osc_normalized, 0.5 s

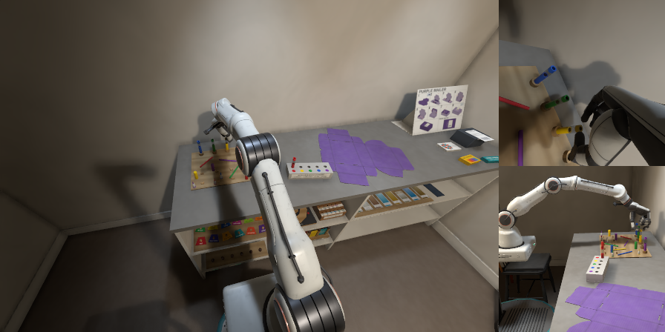R 915 54 901, 11 -33 -94, 94 35 -1, 12, tips 25 42 155, 25 91 157, 9 62 105, -14 57 94, -30 55 85. Base. Camera 23 137 1519, 70 -17 -69, -24 -97 0

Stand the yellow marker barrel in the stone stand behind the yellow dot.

[-0.002, -0.002, -0.094, 0.009, -0.011, -0.014, 0.95, -0.001, 0.030, 0.000, 0.006, -0.061, 0.002, 0.000, 0.000, 0.000, 0.000, 0.000, 0.000, 0.000, 0.000, 0.000, 0.000, 0.000, 0.000]
